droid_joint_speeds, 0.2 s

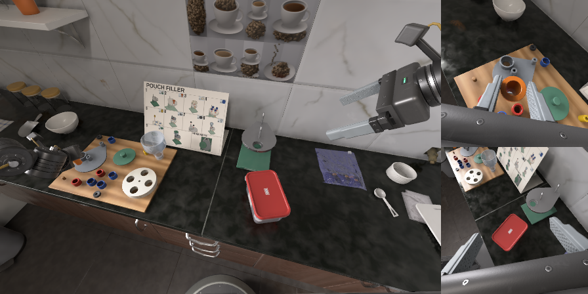R joints 112 67 -68 138 -74 19 -64, 427 -261 466, 41 49 -77, 83 -55 9, 110. L joints 86 70 -115 104 -31 -52 -43, 573 565 171, 66 42 -63, 53 -85 0, 41. Torso joints 865. Base. Camera 128 -1 709, 66 -1 -75, -1 -100 0

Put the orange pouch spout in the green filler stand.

[-0.01, 0.02, 0.00, 0.00, 0.01, 0.00, -0.02, 0.00, 0.29, -0.18, -0.07, 0.44, -0.37, -0.12, 0.21, 0.72, 0.003, 0.000, 0.000, 0.00]
